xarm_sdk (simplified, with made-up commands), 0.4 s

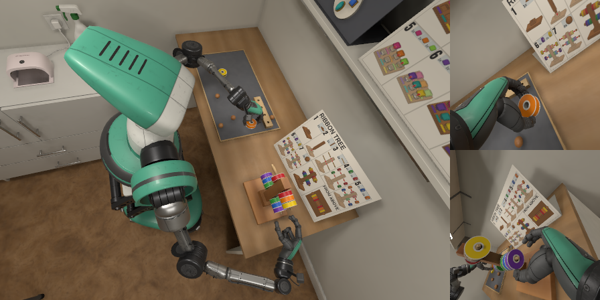R 466 -416 927, -2 100 4, 98 3 -20, 61, tips 15 9 124, 23 85 125, 6 85 125, -10 40 66, -22 39 59. L 504 62 912, 0 -7 -100, -100 -2 0, 47, tips 15 -15 124, 24 -77 125, 7 -76 126, -9 -41 57, -21 -41 52. Base. Camera 100 -411 1783, 24 37 -90, 95 -30 13
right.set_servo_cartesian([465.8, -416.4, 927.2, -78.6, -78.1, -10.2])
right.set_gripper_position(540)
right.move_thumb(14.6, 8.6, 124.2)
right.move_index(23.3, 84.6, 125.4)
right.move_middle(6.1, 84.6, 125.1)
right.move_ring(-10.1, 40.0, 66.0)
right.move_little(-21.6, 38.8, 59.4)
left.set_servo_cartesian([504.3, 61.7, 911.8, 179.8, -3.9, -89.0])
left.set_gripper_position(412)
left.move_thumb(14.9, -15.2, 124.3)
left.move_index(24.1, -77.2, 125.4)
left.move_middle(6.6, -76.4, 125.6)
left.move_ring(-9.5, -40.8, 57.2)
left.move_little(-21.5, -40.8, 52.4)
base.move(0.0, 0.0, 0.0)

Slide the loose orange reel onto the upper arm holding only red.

right.set_servo_cartesian([465.9, -416.3, 927.2, -78.7, -78.1, -10.1])
right.set_gripper_position(543)
right.move_thumb(14.6, 8.5, 124.2)
right.move_index(23.3, 84.8, 125.4)
right.move_middle(6.0, 84.4, 125.1)
right.move_ring(-10.2, 40.0, 66.2)
right.move_little(-21.3, 38.8, 59.5)
left.set_servo_cartesian([495.4, 21.2, 940.5, 177.8, -20.3, -86.8])
left.set_gripper_position(285)
left.move_thumb(15.9, -29.0, 122.4)
left.move_index(23.5, -70.1, 124.6)
left.move_middle(6.5, -69.3, 124.2)
left.move_ring(-10.3, -42.6, 56.0)
left.move_little(-21.4, -41.3, 51.4)
